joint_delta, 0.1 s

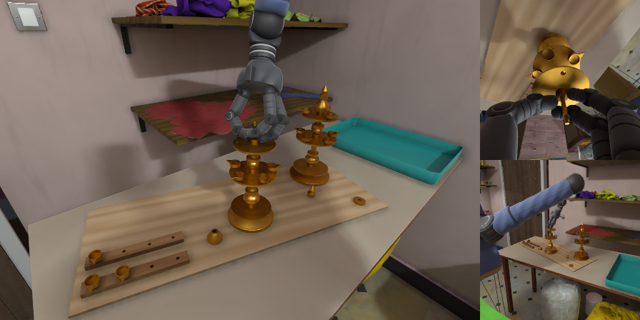R joints 127 40 -120 104 -68 49 -46, 690 -168 248, -29 32 -90, -90 -40 15, 1, tips 0 -15 160, 15 20 163, -15 -3 156. Torso joints 570. Camera 282 136 478, 73 -48 -49, -55 -84 2

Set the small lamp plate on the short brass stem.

R499500498501503497501499t500518486i500473483m500494495
